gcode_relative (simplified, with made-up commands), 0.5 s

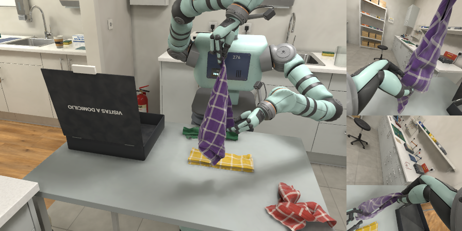R 557 -24 420, 0 0 -100, 64 -77 0, 0, tips 13 35 106, 15 43 106, 6 37 54. L 545 21 206, 0 -88 -47, -100 0 0, 12, tips 13 -22 104, 13 -56 105, 5 -37 62. Base. Camera 1310 -8 598, -89 -18 -43, -20 98 1

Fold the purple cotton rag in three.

T2 G91 G1 X0.0 Y0.0 Z0.0 A0.0 B0.0 C0.0 S12.0
